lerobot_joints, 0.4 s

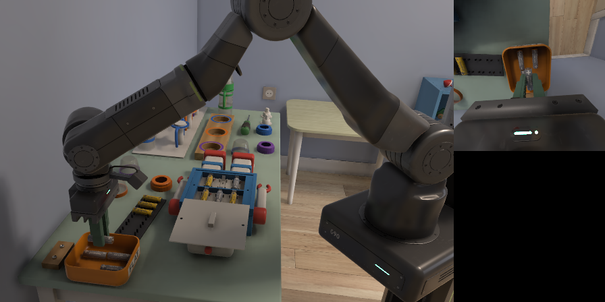R joints 18 59 62 0 60 20, 637 -260 76, 0 1 -100, 62 78 1, 13. Torso joints 430. Base. Camera 776 386 585, -49 -75 -45, -85 53 4
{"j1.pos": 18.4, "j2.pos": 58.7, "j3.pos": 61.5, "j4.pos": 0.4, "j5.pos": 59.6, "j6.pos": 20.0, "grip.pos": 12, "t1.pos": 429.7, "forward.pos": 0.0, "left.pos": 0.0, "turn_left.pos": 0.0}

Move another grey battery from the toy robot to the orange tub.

{"j1.pos": 17.9, "j2.pos": 64.3, "j3.pos": 55.5, "j4.pos": 0.1, "j5.pos": 60.2, "j6.pos": 20.7, "grip.pos": 0, "t1.pos": 429.7, "forward.pos": -0.2, "left.pos": -0.1, "turn_left.pos": 0.0}
